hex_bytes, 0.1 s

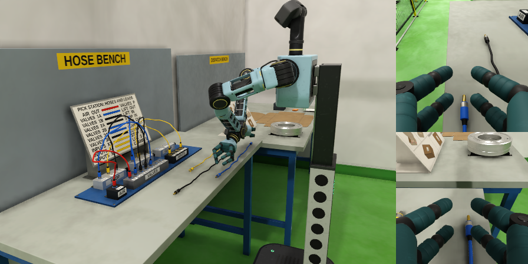R 298 491 1844, 37 40 84, 91 1 -41, 20, tips 19 -18 131, 19 18 131, -19 18 131, -19 -18 131. L 93 490 1365, -46 39 -80, -87 0 50, 20, tips 19 18 131, 19 -18 131, -19 -18 131, -19 18 131. Base. Camera 574, -1 25 97, 100 2 0

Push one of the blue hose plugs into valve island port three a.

800800800800800800D28800800800800800800800800800800800800800800800800800800D298008008008008008008008008008008008007FC7E3800
